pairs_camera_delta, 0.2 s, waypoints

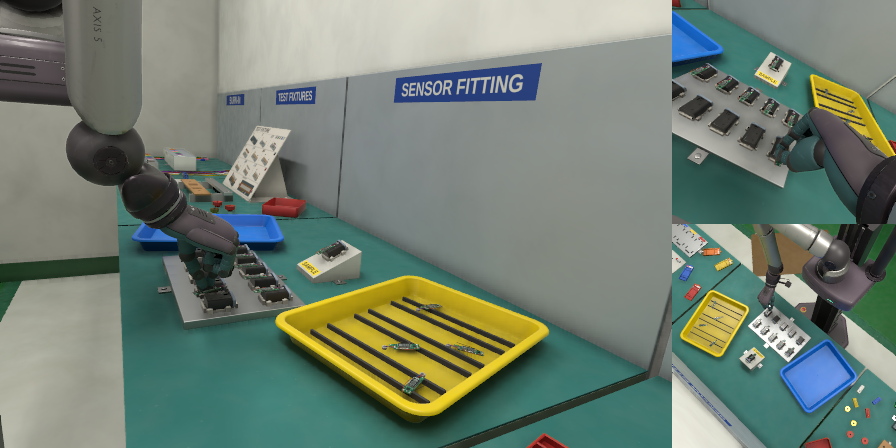R -191 82 624, -15 88 46, 87 -10 47, 0, tips 14 40 125, 17 52 126, 6 45 65, -10 42 58, -21 41 53. Base. Camera 1096, 7 -97 -23

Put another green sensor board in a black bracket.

position x=+0 y=+7 z=+4 rotation rx=+0.1 ry=+1.4 rz=+0.9 thumb thumb_x=+2 thumb_y=+7 thumb_z=-2 index index_x=+1 index_y=-6 index_z=-2 middle middle_x=+0 middle_y=+0 middle_z=+0 ring ring_x=+0 ring_y=+0 ring_z=+0 little little_x=+0 little_y=+0 little_z=+0 | base forward=+0 left=+0 turn_left=+0.0
